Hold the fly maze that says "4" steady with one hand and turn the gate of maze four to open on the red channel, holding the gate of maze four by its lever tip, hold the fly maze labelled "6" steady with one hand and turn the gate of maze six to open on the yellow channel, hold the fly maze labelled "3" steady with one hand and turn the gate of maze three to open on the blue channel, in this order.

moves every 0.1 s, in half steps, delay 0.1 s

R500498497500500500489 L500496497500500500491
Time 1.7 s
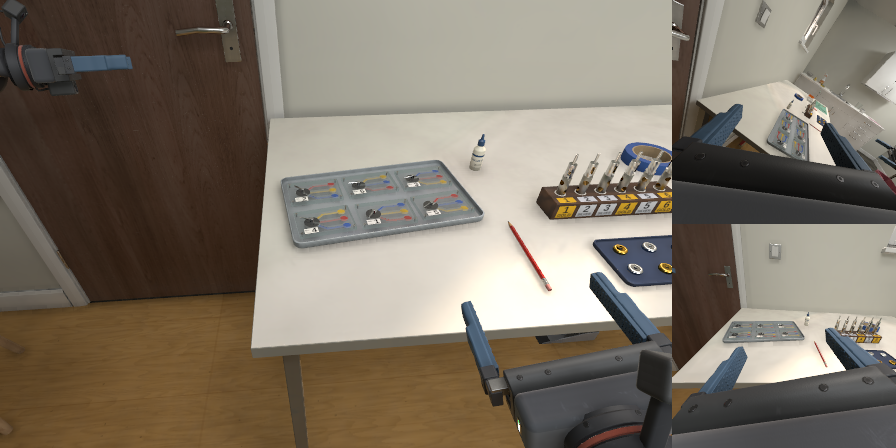C539 R550570315497507600595470505110e538630153 L415552426592507538538471413110e290623337

R496500505 L508504496500502503500
R492504514497500500478 L520516497500504507481
R484510528492498501500 L535532496498508513500
R479516542489498502489 L552544493497512520490
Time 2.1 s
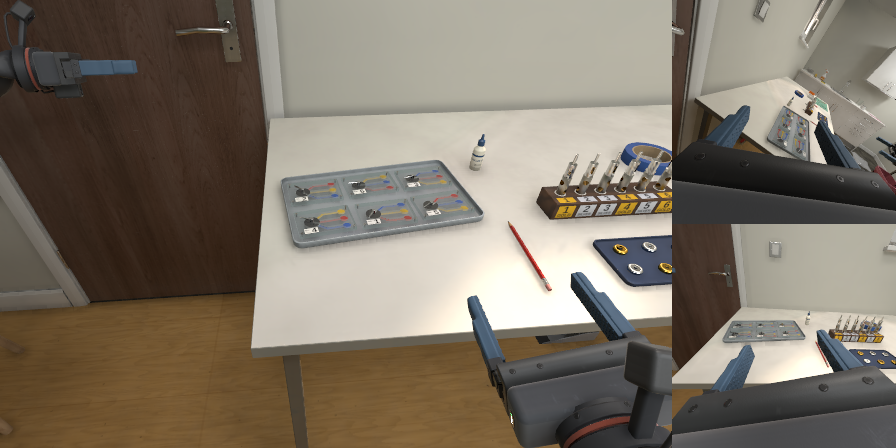C539 R549571316497508600595471505088e538631155 L417553426593509537538471412091e290622338

R471520556484498501500 L565556488497516525500
R465522568479496502489 L577566482498518530491
R460524575475496504500 L580566479499520532500
R459526579472496504489 L581566475499522532490
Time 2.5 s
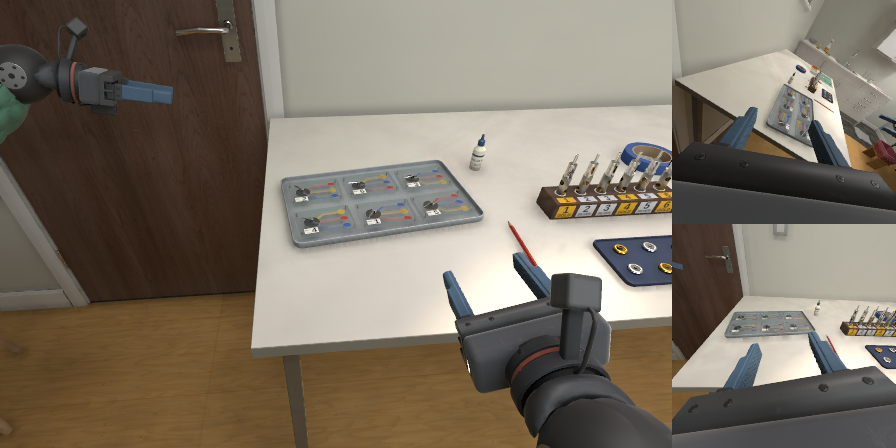C539 R542576330495521598596473511066e542635170 L432567424592529525532476408072e292616347

R458524578469496505500 L577562472499522532500
R455522581465494504489 L575558468501522533491e561486559
R458524581465494504500 L571550468502524531500e567488557
R457524582462494504489 L569544464504524532490e570486556
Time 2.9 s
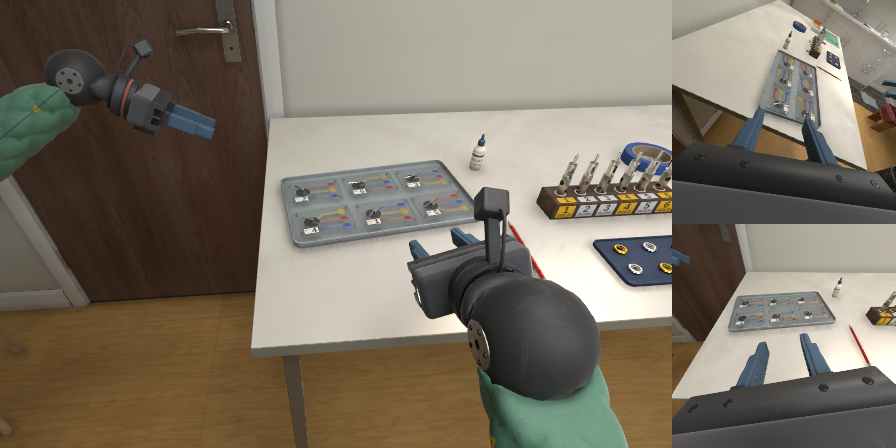C539 R533582348491543590596479520044e550635196 L448581419586549511522483404053e301612359

R456524584462494504500 L564534460504524532500e573482556
R457524582462494504489 L558526461505522531491e574482554
R458526578464494506500 L554518463505522531500e578482552
R458526578462494504489 L557516463505522531490
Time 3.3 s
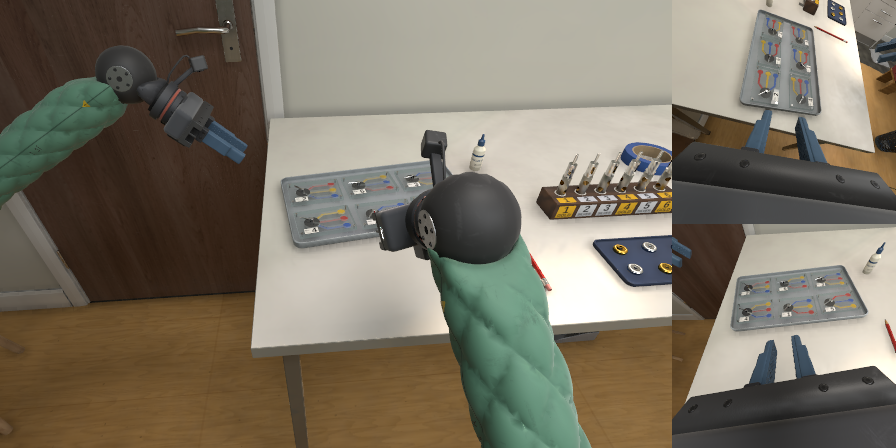C539 R524588367486565574595489528022e555630226 L462589411574568498508489401034e314608370

R459528576462494504500 L560516465506522529500
R460530578464494506489 L563522465508522530491
R462534576464494506500e472472616 L565530466509522532500
R463538574466494505500e465474608 L564540470510522530500
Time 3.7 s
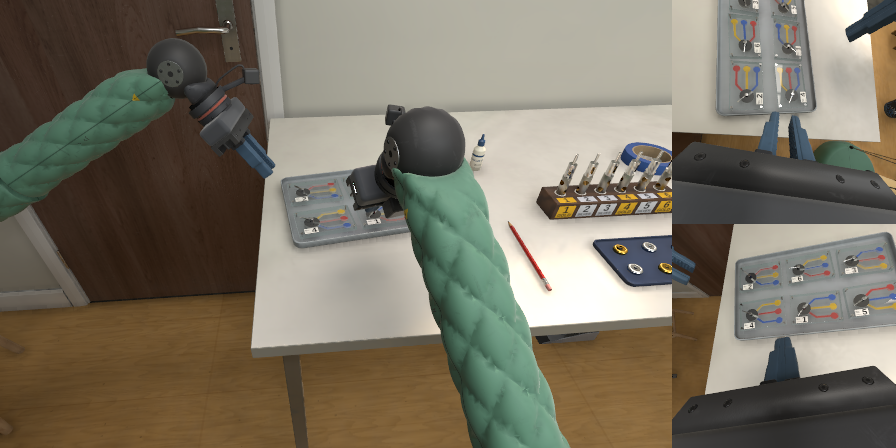C539 R516595384480582553594501533000e554624252 L475594405556582491494494400015e332604380

R467540562472496504500e466478587 L558544475512520528500
R472538552479496502500e470484568 L548542478511516525500
R480530535487498501500 L535534483509512519500
R486522522 L524526488506508512500
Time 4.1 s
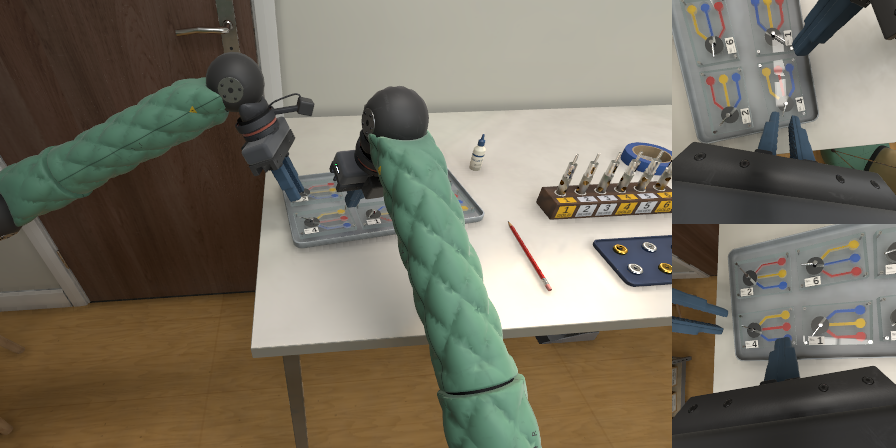C539 R509604397476590536593510535000e547619271 L486604400538592491481499402015e349601386

R492516511500500500500 L513518492505504506500
R498516503 L506514495
R501512498 L501510498500500500500
R502508497 L501506498
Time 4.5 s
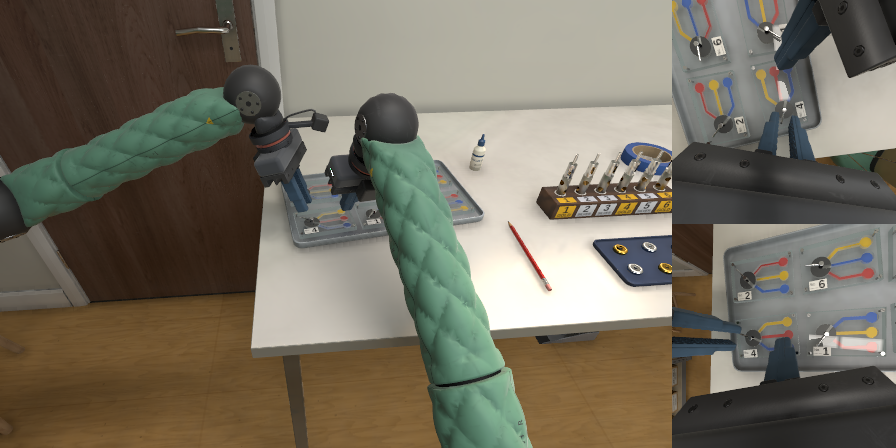C539 R507608400476591535593511535000e545619273 L489608399533594493478500402015e354601387

L500502497
L500500497
hold
hold
hold
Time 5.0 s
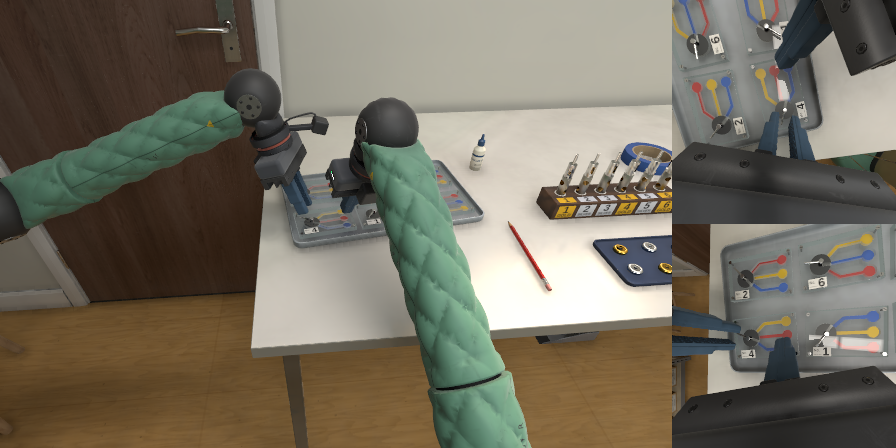C539 R508610400476591535593511535000e545620273 L489610399534594492478500402015e353601386

hold
hold
R501494496 L501494496
hold
L501494496
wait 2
R500498497
R500500497 L501502498
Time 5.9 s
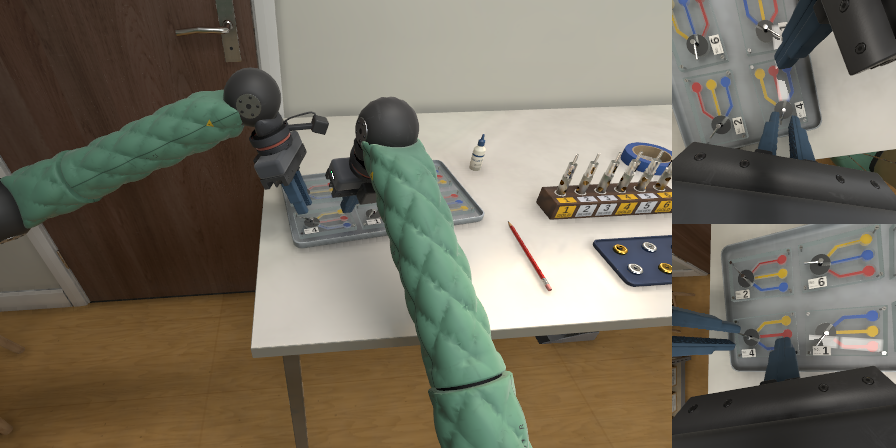C539 R508609399476591535593511535000e545620273 L489609399534594492478500402015e353601386

R500502497 L500506500
R500504497 L498510499500502500500
R500504497 L498510499
R501504498 L500508497
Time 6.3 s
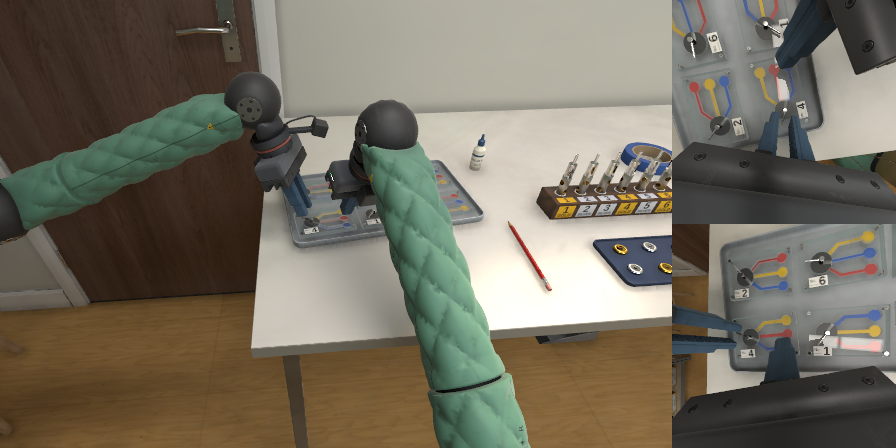C539 R507610399476591535593511535000e545620272 L489611399534594492478500403015e353602386

R501504498 L500508497
R500504497 L500508497502500501500
R500502497 L501508498
R500502497 L501506498
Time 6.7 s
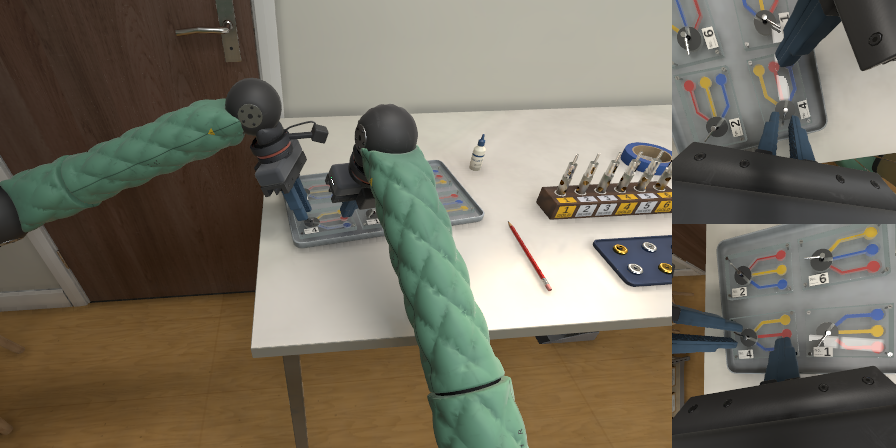C539 R507612399476591535593511535000e545621271 L488613399533594493478500403015e352602385

R500504497 L500506497
R500504497 L500504497
R501504498 L500504497
R501504498 L501504498
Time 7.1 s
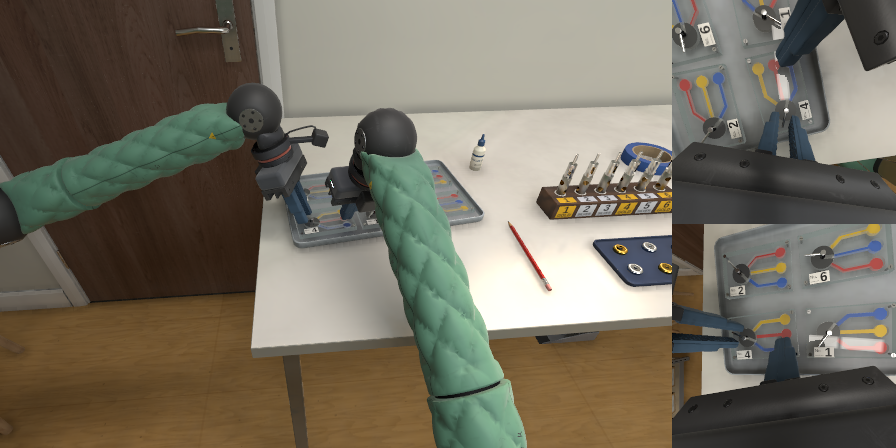C539 R507613399476591535593511535000e545621271 L488615399533594493478500403015e352603385

R500504497 L501504498
R500496497 L500496497
hold
L501498498
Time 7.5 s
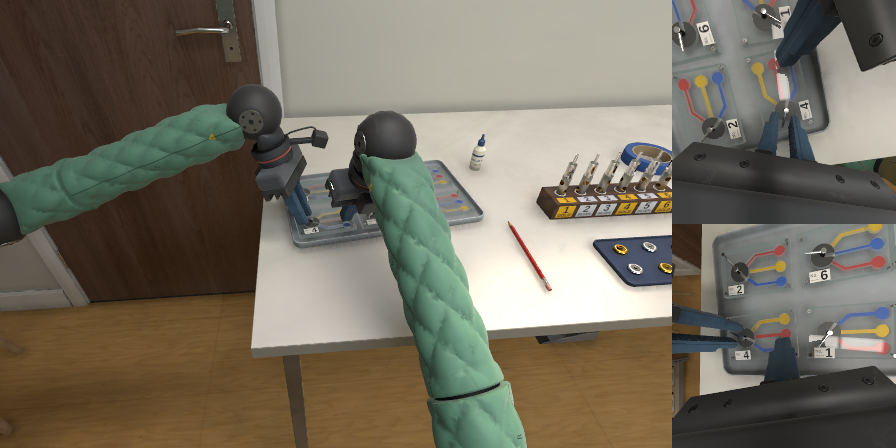C539 R507614399476591535593511535000e545621271 L488615399533594493478500403015e352603385

hold
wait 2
R501502498 L501496498
R501508498
R500508497
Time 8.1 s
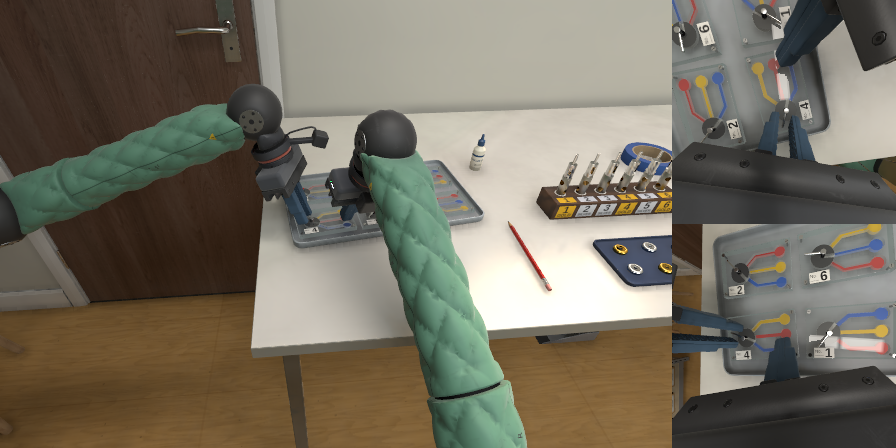C539 R507614399476591535593511535000e545621271 L488615399533594493478500403015e352603385

R500504497 L500494497500500500485
hold
hold
hold
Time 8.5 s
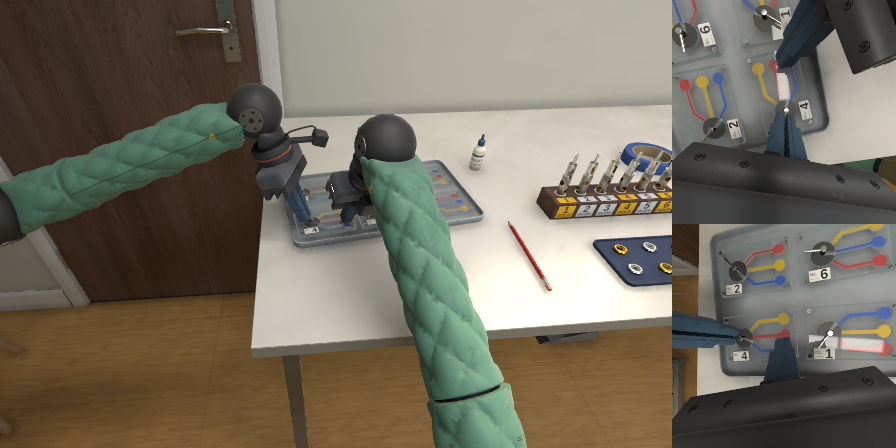C539 R508615399476591535593511535000e545622270 L488615399533594492478500403002e352603385

hold
hold
L501498496500490500500
L501498496500480500500
L502498494500472500500
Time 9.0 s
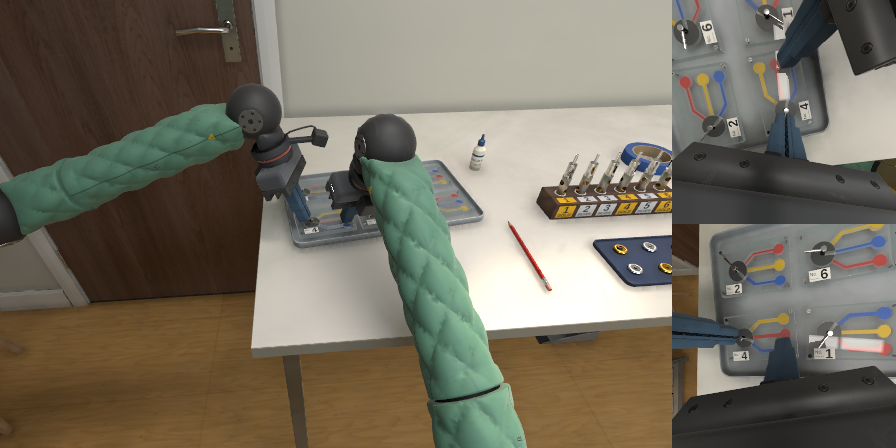C539 R508615399476591535593511535000e545622270 L488615399533594493480500402002e352603385

L500498493500466500500
L500498493500464500500
L500498493500464500500
L502498494500468500500
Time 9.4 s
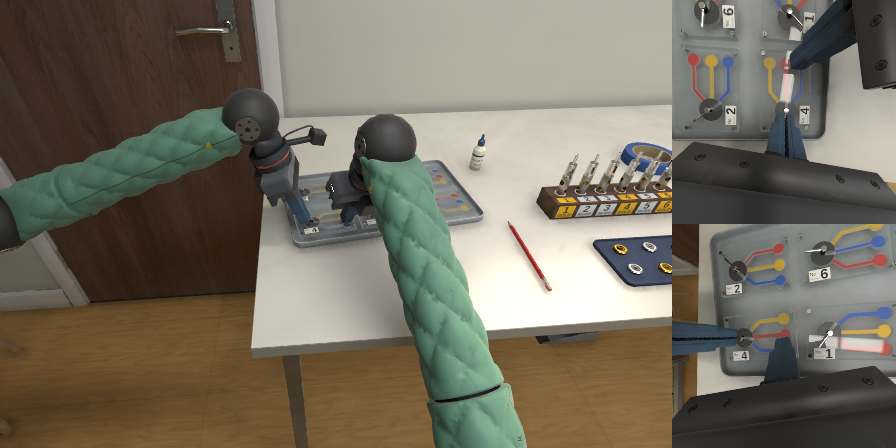C539 R508615399476591535593511535000e545622270 L488615398534594502506500400002e352605383

L502498494500472500500
L502498494500480500500
L502498494500488500500
L502498497500494500500
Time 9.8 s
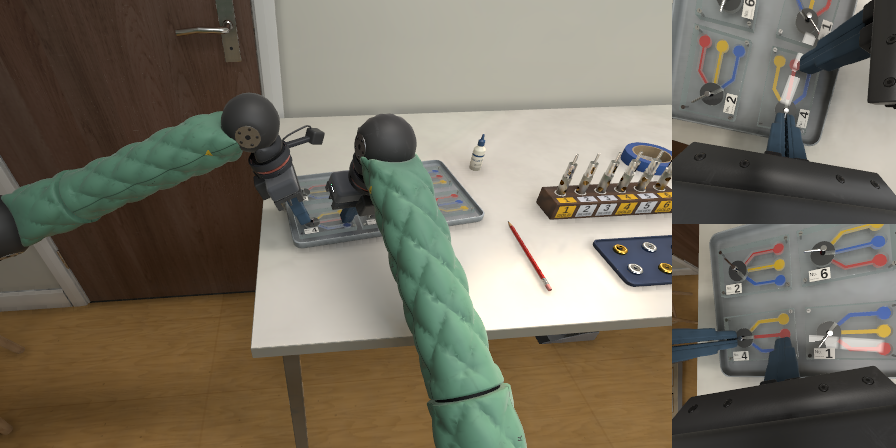C539 R508615399476591535593511535000e545622270 L488615398533594508524500403002e353607382

hold
hold
L501498498500500500513
hold
hold
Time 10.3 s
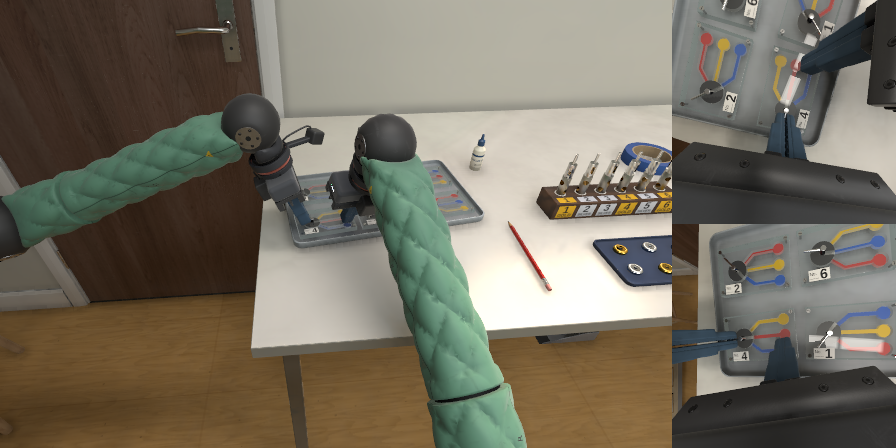C539 R508615399477591535593511535000e545622270 L488615397533594509526500404002e353608382

hold
R498498499 L501494498
R500488503 L502484501
R505476511500498500500 L505474506
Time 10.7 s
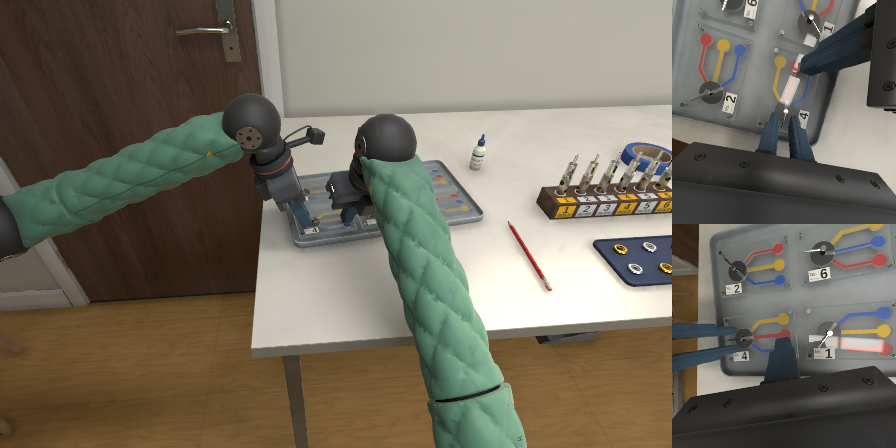C539 R508615399476591535593511535000e545622270 L489615397533594509526500404015e354608382

R512468524500490500500 L514468518500502500500
R522468538500480500500 L525468531500504500500e536486512
R528474550500472500500 L532474541500506500500e543486512
R532478558500468500500 L537480544500508500500e545482513
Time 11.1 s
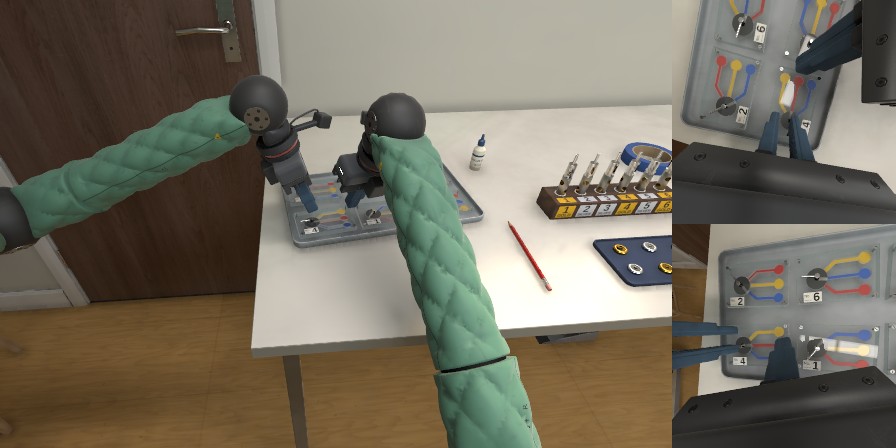C539 R511610406473591532589511544000e546616276 L492609403533594508524500403015e358605384

R534482562500468500500 L538484550500508500500e545480513
R534484565502468501500 L538488550501506498500
R534490562502468501500 L539492548501506498500
R534492562501468498500e482440569 L539492548503506500500
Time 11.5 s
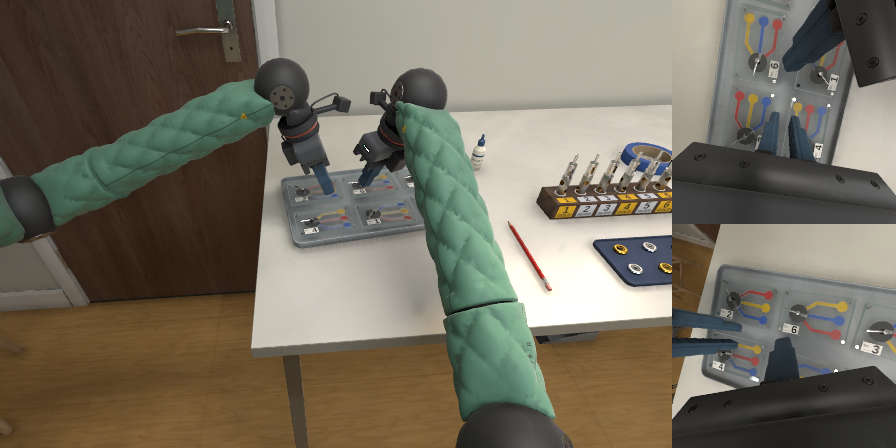C539 R518607420466591524576512564000e547605288 L501607414534594506519499402015e366601387

R532496561501468498500e475438571 L537496547502506501500
R531498562500468500500e470432575 L536498549500506500500
R529500556500470500500 L532500544501506498500
R522500544501476498500 L527502535501506498500
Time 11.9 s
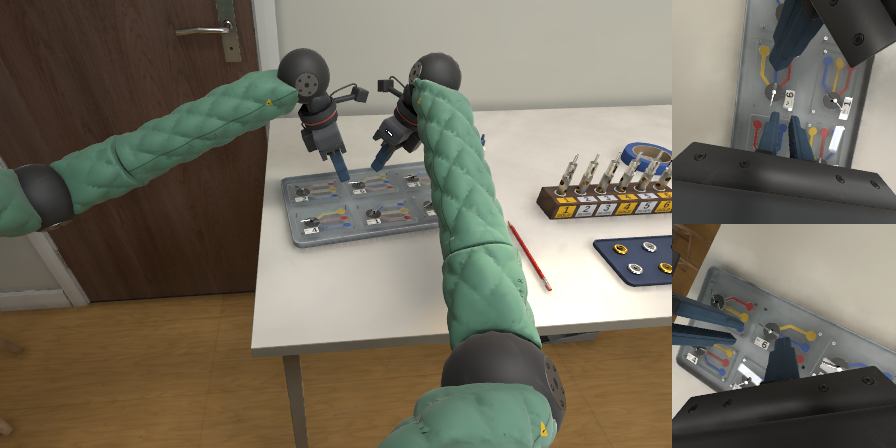C539 R525607433461591515558512580000e544592301 L508607424533594504514499401015e374596389

R517500527503482500500 L518500523
R510500517503488500500 L513500512
R507504508 L508506503
R502510501 L503510500
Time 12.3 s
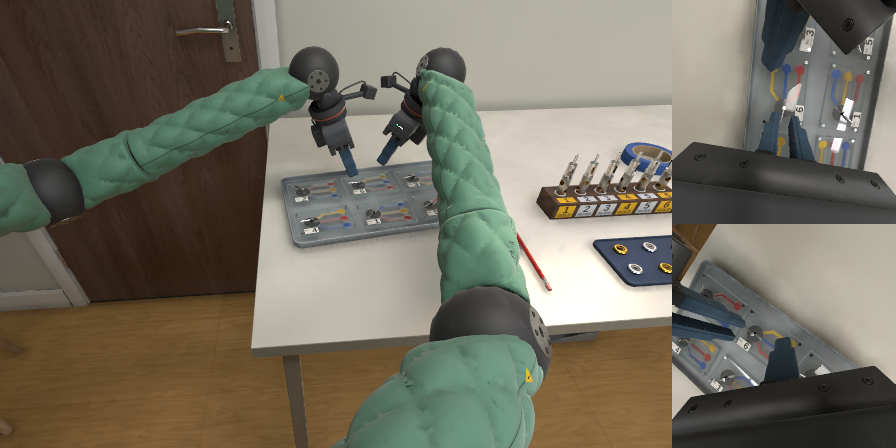C539 R528608439459591511548511587000e541584309 L512608429534594504512500401015e378594390

R500510497 L501510498
R500506497500500500500 L501506498
hold
hold
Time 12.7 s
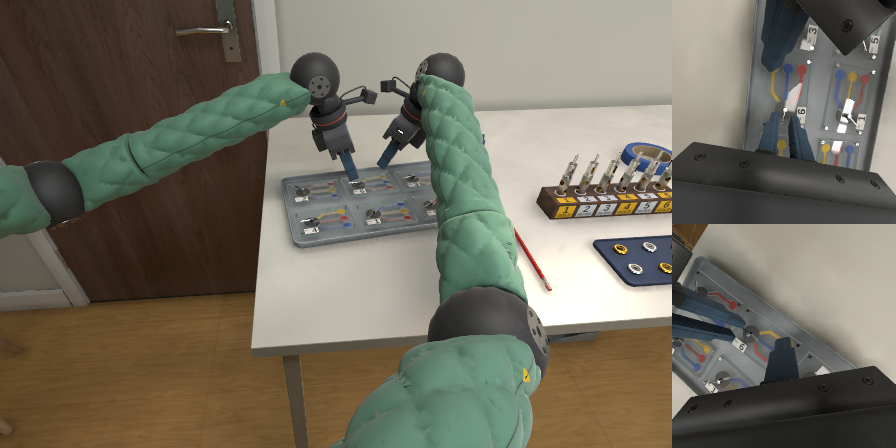C539 R528611440459591511548511587000e540584309 L512611429534594504513500401015e378595389

R500496497
hold
R500498497 L500498497500502500500
R500506497 L500504497500504500500
R501514496 L501510498500504500500
R501518496 L501514498
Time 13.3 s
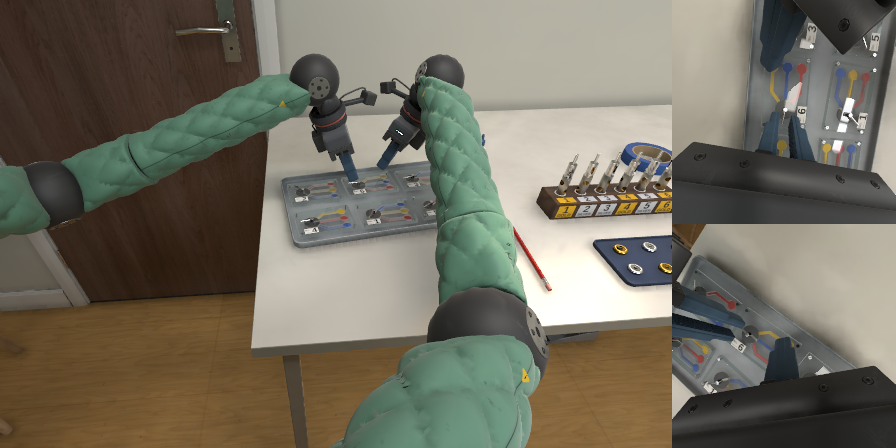C539 R528612440459591511548511587000e540584309 L512612429534594503511500401015e378595389

R501518496 L500514500502502501500
R500514497 L498510499
R500508497501500498500 L500504497
R500504497 L501500498
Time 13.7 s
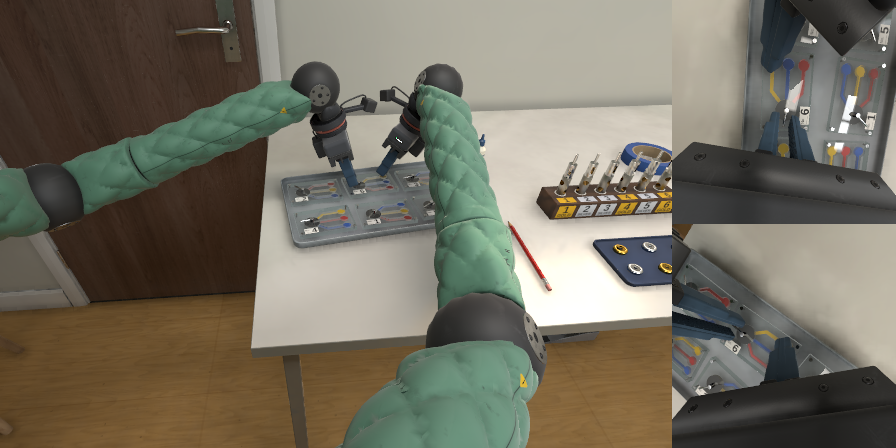C539 R528615439459591511548511587000e540586308 L512615430534594503510500400015e378596389

hold
hold
L500496497500500500485
L500496497
hold
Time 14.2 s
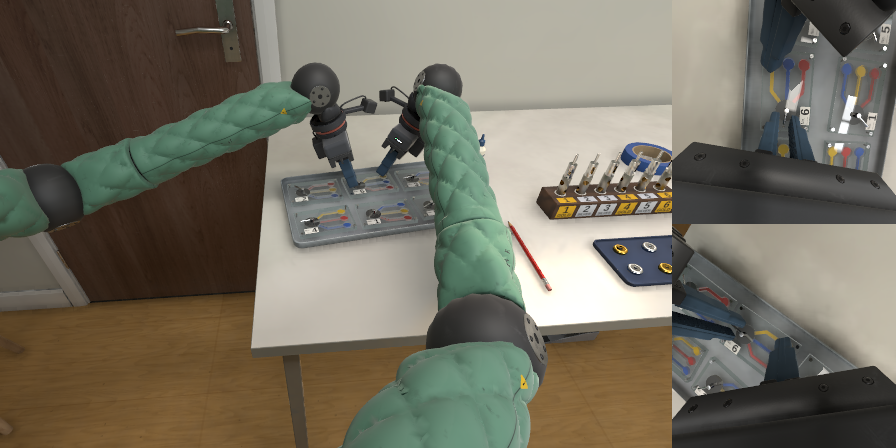C539 R528615439460591511548510587000e540586308 L512615430534594503510500400015e378596389

hold
hold
hold
L501496498500492500500
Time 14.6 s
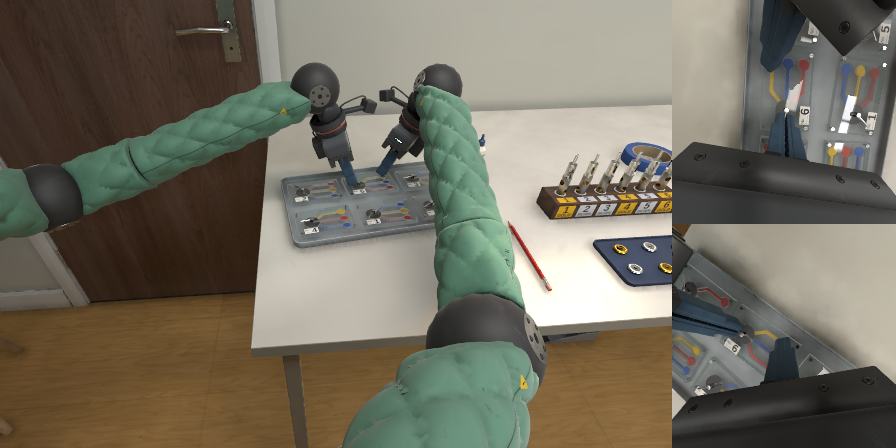C539 R528615439460591511548510587000e540586308 L512615430534594503509500400002e378596389

L501496496500482500500e514512491
L502496494501472498500
L502496494501466498500
L502496494500466500500
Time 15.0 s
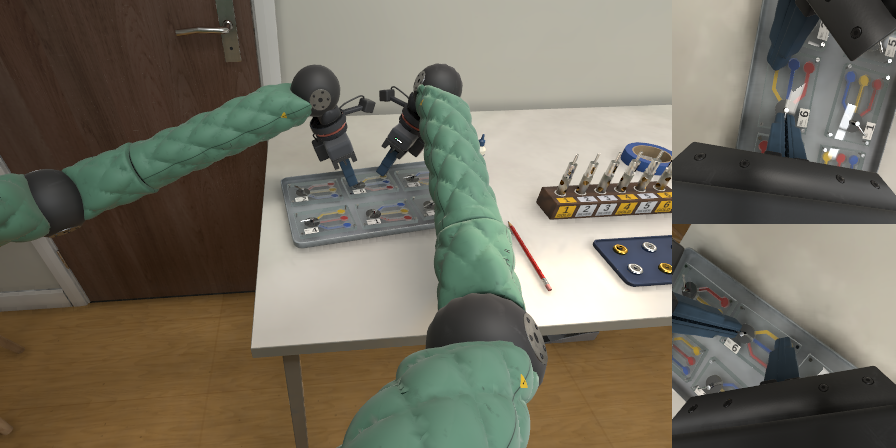C539 R528615440460591511548510587000e540585308 L512615429533594507521500402002e378598388

L503496492500466500500
L503498492500464500500
L504498495500464500500
L504496495500466500500
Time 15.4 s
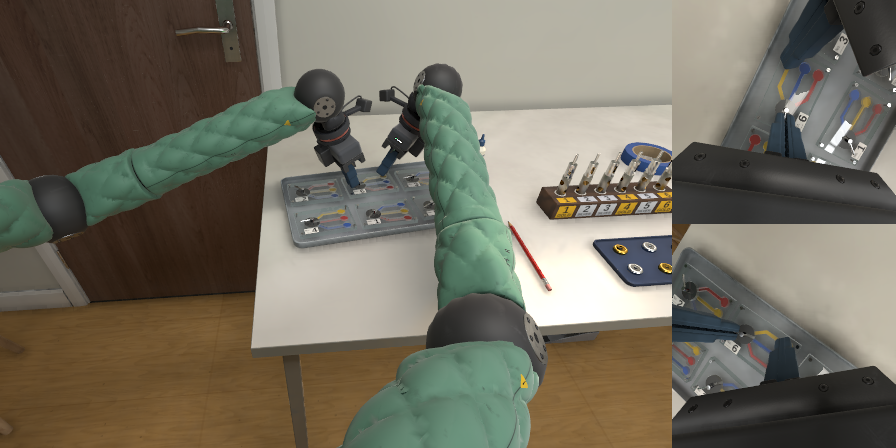C539 R528615440460591511548510587000e540585308 L513615428530594517549500413002e380600386

L504496495500466500500
L505496494500464500500e531514485
L505496494500466500500
L504498495500470500500
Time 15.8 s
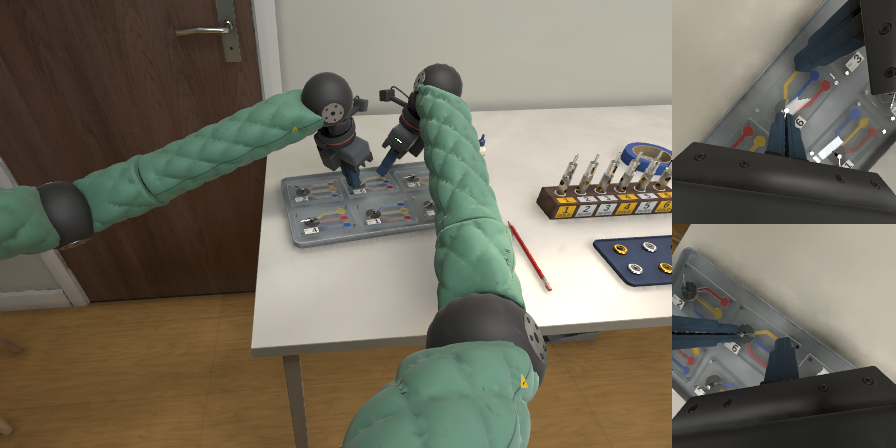C539 R528615440460591511548510587000e540585308 L513615428525594523569500428002e383602384

L502496497502474501500e519492501
L502498497502480501500e510482510
L502496497500486500500e506480512
L501496498
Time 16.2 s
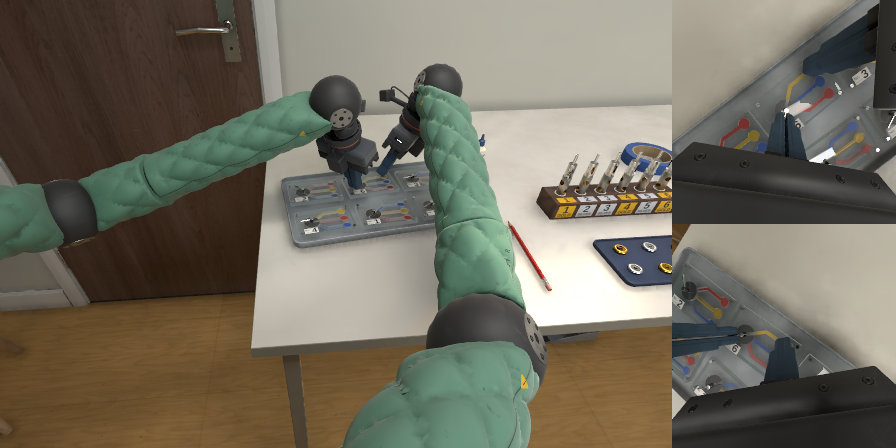C539 R528615440460591512548510587000e540586308 L514615427520594528581501441002e385601385

hold
hold
L501496498500500500513
hold
hold
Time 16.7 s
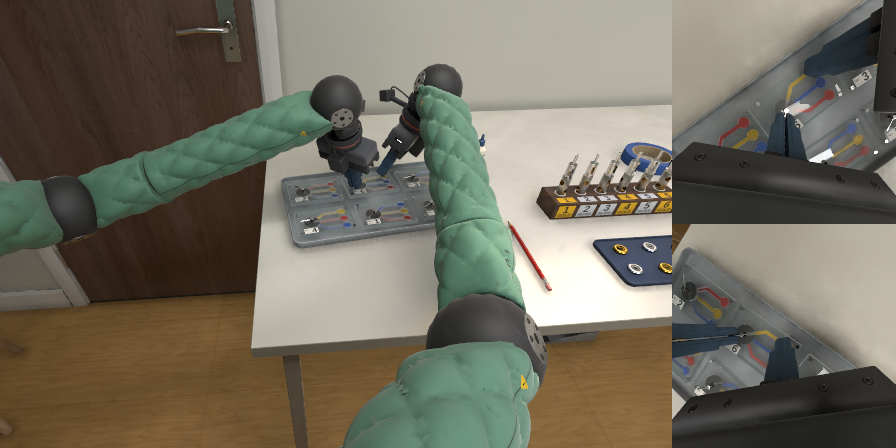C539 R528615440460591512548510587000e540586308 L514615427519594528582500442005e385600385

hold
R502496497 L500498497
R508482496502500501500
R524468495508500499500 L500494497
R546458494518502499500 L501486498
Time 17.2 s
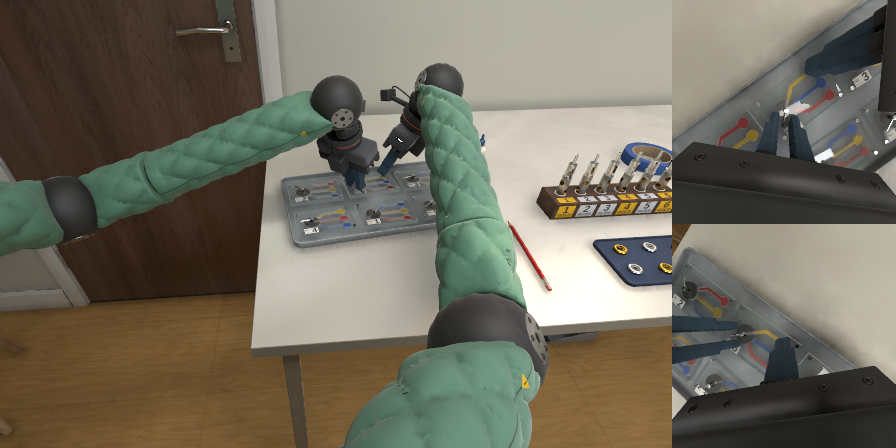C539 R529614439460591512548510587000e541585308 L514615427519594528582500442015e385600385

R570460492527504497500e528508468 L506478499501502498500
R586470491535506496500e532522459 L513474499500506500500
R588482492538506496500 L525470503500512500500
R592492493537506497500 L538470508500520500500
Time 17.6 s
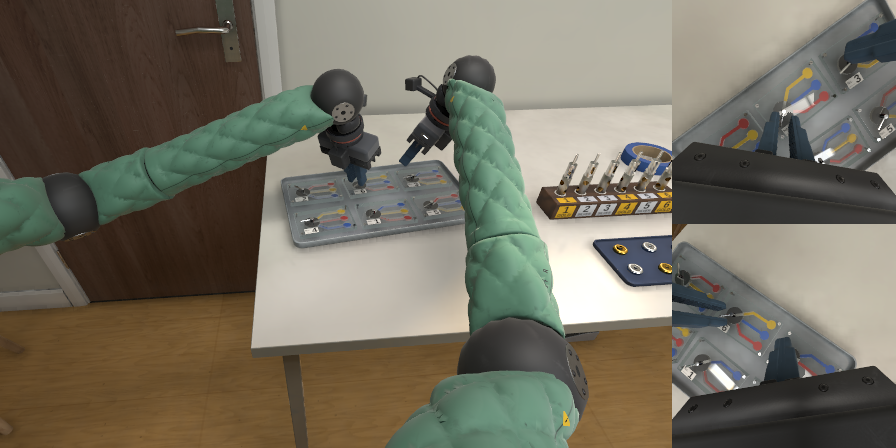C539 R542607439462588529551493586000e549588300 L515612427520594527581500441015e386598386

R582494493532506496500 L551474512500530500500
R564500495527506497500 L560480517500536500500
R540500497520504497500 L564486517501538498500
R522502497511502498500 L566492518501538498500
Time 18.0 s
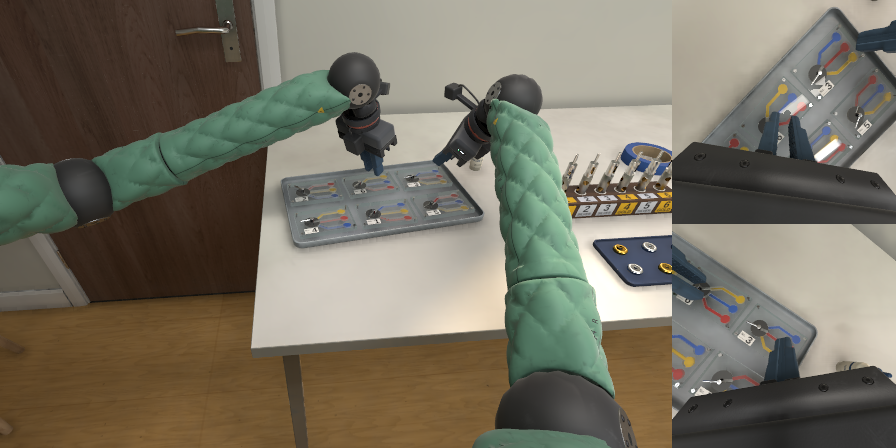C539 R559607438466580550554473580000e556593289 L525607430525594523567500426015e394592388

R508498499506500499500 L561498515500536500500
R501496498503500500500 L551500512500532500500
L540502510501526498500
L524502508501518498500
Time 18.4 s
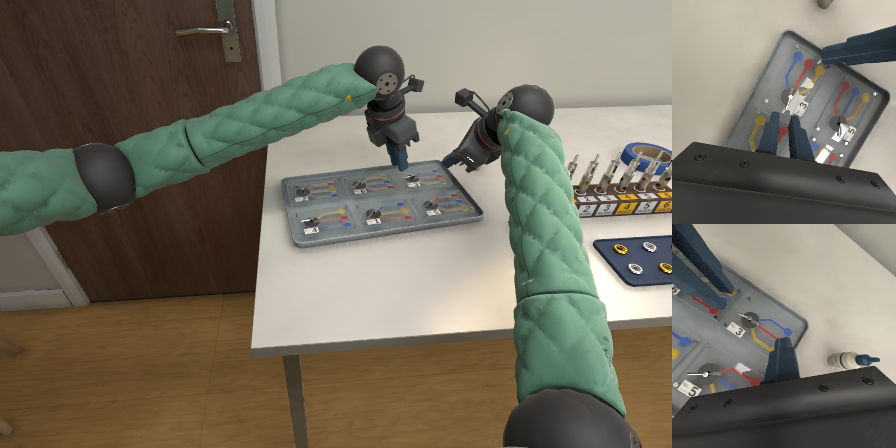C539 R563607437467577555554468578000e557595286 L539607434530594515546500411015e405585388

R496500499 L515504503501510498500
R496506499 L504508501
R498510499 L498510499
R498508499 L496508499
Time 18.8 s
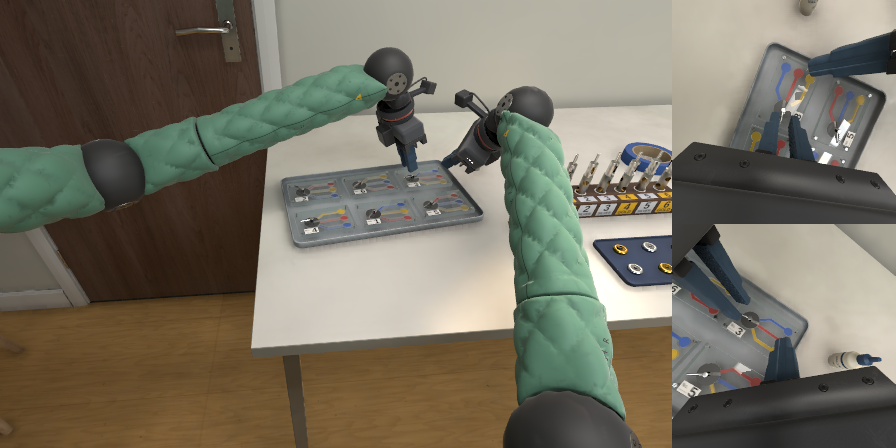C539 R562608437467577555554468578000e556596286 L543609435531594513538500407015e408584387

L498504499
hold
hold
R498498499
